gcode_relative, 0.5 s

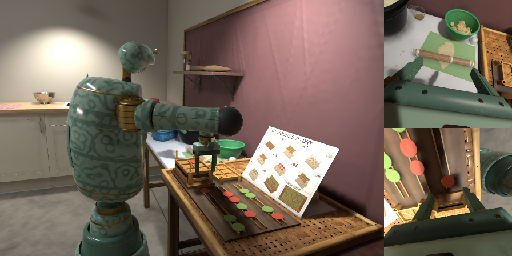R 395 -140 148, -1 -1 -100, -100 -1 1, 66. L 460 402 204, 77 4 -64, 5 -100 -1, 110. Base. Camera -45 -1102 563, 35 91 -21, 93 -35 3

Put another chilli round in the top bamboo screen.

T1 G91 G1 X-0.9 Y-1.9 Z-53.9
